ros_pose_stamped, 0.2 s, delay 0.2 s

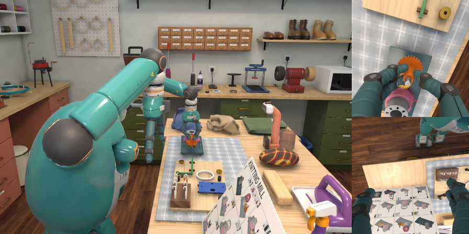R 307 -257 1218, 0 0 -100, 0 100 0, 126, tips 0 -75 146, 12 74 147, -12 74 147. L 390 401 988, 4 1 -100, -97 -24 -4, 7, tips 0 13 145, 12 -12 146, -12 -12 146. Base. Camera 435 -990 1540, -9 95 -30, 100 9 1
right_pose: {position: {x: 0.3067, y: -0.2570, z: 1.2182}, orientation: {x: 0.001, y: 1.000, z: 0.002, w: 0.002}}
right_gripper: {position: 0.1261}
right_thumb: {thumb_x: 0.0000, thumb_y: -0.0749, thumb_z: 0.1456}
right_index: {index_x: 0.0115, index_y: 0.0737, index_z: 0.1467}
right_middle: {middle_x: -0.0115, middle_y: 0.0737, middle_z: 0.1467}
left_pose: {position: {x: 0.3905, y: 0.4010, z: 0.9885}, orientation: {x: -0.788, y: 0.615, z: -0.012, w: 0.013}}
left_gripper: {position: 0.0075}
left_thumb: {thumb_x: 0.0000, thumb_y: 0.0126, thumb_z: 0.1446}
left_index: {index_x: 0.0115, index_y: -0.0116, index_z: 0.1463}
left_middle: {middle_x: -0.0115, middle_y: -0.0124, middle_z: 0.1458}
base: {forward: 0.0000, left: 0.0000, turn_left: 0.000}

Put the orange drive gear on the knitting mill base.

right_pose: {position: {x: 0.3068, y: -0.2569, z: 1.2179}, orientation: {x: 0.001, y: 1.000, z: 0.002, w: 0.002}}
left_pose: {position: {x: 0.3910, y: 0.4176, z: 0.9764}, orientation: {x: -0.788, y: 0.615, z: -0.012, w: 0.017}}
left_gripper: {position: 0.0000}
left_thumb: {thumb_x: 0.0000, thumb_y: 0.0031, thumb_z: 0.1408}
left_index: {index_x: 0.0115, index_y: -0.0029, index_z: 0.1431}
left_middle: {middle_x: -0.0115, middle_y: -0.0054, middle_z: 0.1433}
